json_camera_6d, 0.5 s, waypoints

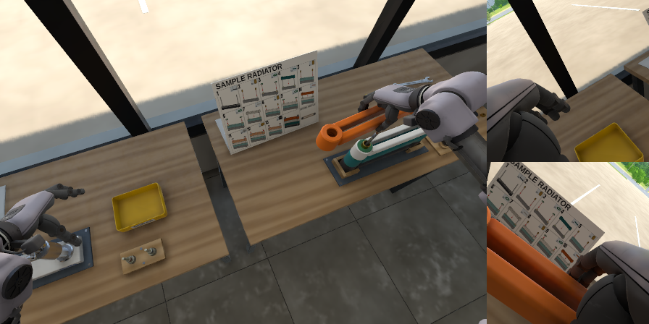R 368 -123 677, 0 44 90, -45 -80 40, 50, tips 15 14 124, 23 80 125, 5 79 125, -12 43 55, -28 40 50. L -382 123 538, 19 37 91, 30 86 -42, 96, tips 15 12 123, 26 -105 124, 5 -106 125, -16 -106 122, -40 -102 103. Base. Head -17 64. Camera 873, 0 -44 -90
{"right": {"position": [0.368, -0.123, 0.677], "rotation": [-0.895, 0.401, -0.195, -0.446, -0.803, 0.396], "gripper": 0.050, "thumb": [0.015, 0.014, 0.124], "index": [0.023, 0.080, 0.125], "middle": [0.005, 0.079, 0.125], "ring": [-0.012, 0.043, 0.055], "little": [-0.028, 0.040, 0.050]}, "left": {"position": [-0.382, 0.123, 0.538], "rotation": [0.936, -0.348, -0.051, 0.297, 0.860, -0.415], "gripper": 0.096, "thumb": [0.015, 0.012, 0.123], "index": [0.026, -0.105, 0.124], "middle": [0.005, -0.106, 0.125], "ring": [-0.016, -0.106, 0.122], "little": [-0.040, -0.102, 0.103]}, "base": [0.000, 0.000, 0.000], "head": [-0.300, 1.120]}

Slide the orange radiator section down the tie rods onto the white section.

{"right": {"position": [0.377, -0.127, 0.677], "rotation": [-0.896, 0.402, -0.190, -0.445, -0.805, 0.392], "gripper": 0.035, "thumb": [0.018, 0.047, 0.116], "index": [0.022, 0.063, 0.122], "middle": [0.005, 0.063, 0.121], "ring": [-0.012, 0.043, 0.055], "little": [-0.027, 0.039, 0.051]}, "left": {"position": [-0.382, 0.123, 0.538], "rotation": [0.936, -0.348, -0.051, 0.297, 0.860, -0.415], "gripper": 0.096, "thumb": [0.015, 0.012, 0.123], "index": [0.026, -0.105, 0.124], "middle": [0.005, -0.106, 0.125], "ring": [-0.016, -0.106, 0.122], "little": [-0.040, -0.102, 0.103]}, "base": [0.000, 0.000, -0.001], "head": [-0.298, 1.120]}
